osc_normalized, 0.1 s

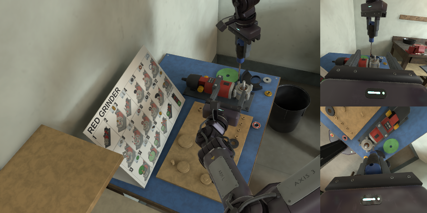R 421 -226 228, -4 -4 -100, 80 -60 -1, 33. L 412 -54 192, 0 -100 1, -100 0 0, 75. Base. Camera 269 607 898, 36 -55 -75, -90 -43 -12

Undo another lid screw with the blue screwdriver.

[0.000, -0.001, 0.000, -0.005, 0.000, -0.361, 0.99, 0.000, 0.000, 0.000, 0.000, 0.000, 0.000, -0.37, 0.000, 0.000, 0.000]
